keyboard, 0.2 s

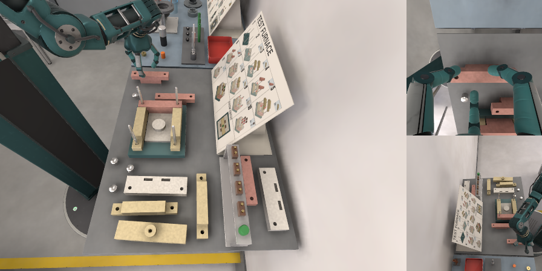R -208 541 655, 0 100 0, 88 0 -48, 59, tips 0 -37 152, 33 19 153, -33 19 152. Base. Camera 605, 4 85 53, 100 -5 0

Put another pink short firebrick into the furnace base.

> f16 s1
